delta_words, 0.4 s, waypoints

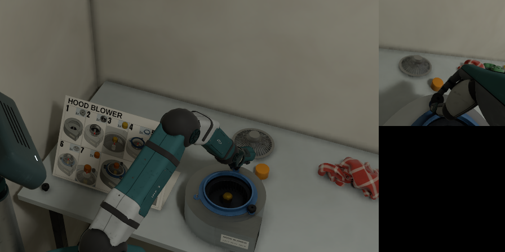R 220 1432 1340, -16 94 29, 88 0 48, 10, tips 15 29 124, 15 63 125, 7 45 62. Base. Camera 1569, 3 68 73, 100 -4 0

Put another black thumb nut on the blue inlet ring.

R down 5 tipaway 0 close 2t500499500i500501500m500500500 B499500500
